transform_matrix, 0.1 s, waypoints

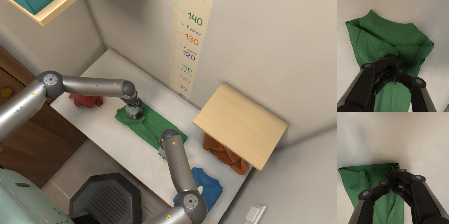R 550 -167 36, 2 0 -100, -100 0 -2, 0, tips 0 -6 143, 23 4 145, 0 12 148, -23 4 144. L 613 104 42, 2 -1 -100, 100 -1 2, 0, tips 0 3 142, 23 -2 144, 0 -12 148, -23 -2 144. Base. Camera 382 -284 1176, 28 21 -94, 61 -79 1
right matrix: -0.002 -1.000 0.016 0.550 -1.000 0.002 0.002 -0.167 -0.002 -0.016 -1.000 0.036; gripper: 0.000; thumb: 0.000 -0.006 0.143; index: 0.023 0.004 0.145; middle: 0.000 0.012 0.148; ring: -0.023 0.004 0.144
left matrix: 0.015 1.000 0.021 0.613 1.000 -0.015 -0.006 0.104 -0.006 0.021 -1.000 0.042; gripper: 0.000; thumb: 0.000 0.003 0.142; index: 0.023 -0.002 0.144; middle: 0.000 -0.012 0.148; ring: -0.023 -0.002 0.144
base: 0.000 0.000 0.000

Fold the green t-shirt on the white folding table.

right matrix: -0.002 -1.000 0.027 0.551 -1.000 0.002 0.001 -0.167 -0.001 -0.027 -1.000 0.035; gripper: 0.001; thumb: 0.000 -0.012 0.145; index: 0.023 0.012 0.146; middle: 0.000 0.012 0.147; ring: -0.023 0.013 0.146
left matrix: 0.014 0.999 0.033 0.615 1.000 -0.014 -0.008 0.105 -0.007 0.033 -0.999 0.042; thumb: 0.000 0.012 0.144; index: 0.023 -0.010 0.146; middle: 0.000 -0.011 0.146; ring: -0.023 -0.010 0.146
base: -0.001 0.000 0.000
